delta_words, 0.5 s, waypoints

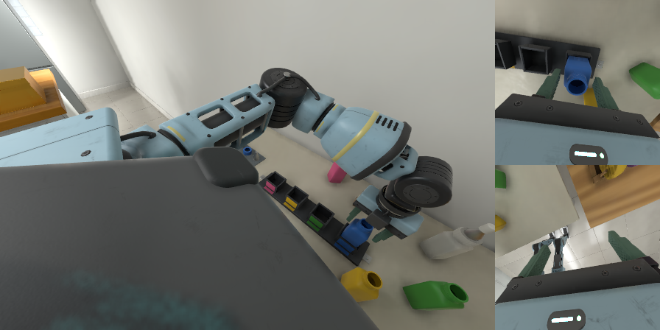R 413 309 -252, 1 100 0, 52 -1 -85, 110. L 318 444 188, 1 100 2, 62 1 -79, 62. Base. Head 58 47. Camera 560, 0 73 69, 100 0 0

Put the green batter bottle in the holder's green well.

R right 0 L right 35 up 89 near 36 tipaway 2 cw 19 tipright 4 open 6 B500500500
